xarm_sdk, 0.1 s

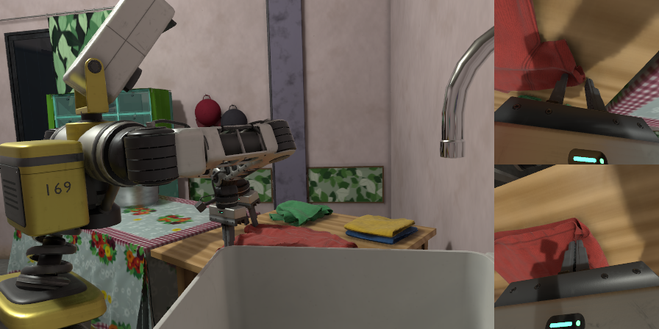R 420 27 25, 0 0 -100, -3 100 0, 2. L 648 173 23, 30 0 -95, -2 100 0, 33. Base. Camera -309 -838 400, 68 72 -12, 72 -69 -5
right.set_servo_cartesian([420.1, 27.2, 24.8, -179.9, 0.0, -178.6])
right.set_gripper_position(13)
left.set_servo_cartesian([648.2, 172.6, 22.6, -179.7, 17.4, -178.6])
left.set_gripper_position(257)
base.move(0.0, 0.0, 0.0)

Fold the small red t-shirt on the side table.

right.set_servo_cartesian([419.8, 27.0, 24.8, -179.9, 0.1, -178.5])
right.set_gripper_position(0)
left.set_servo_cartesian([648.2, 172.6, 18.6, -179.7, 17.4, -178.7])
base.move(0.3, 0.0, 0.0)
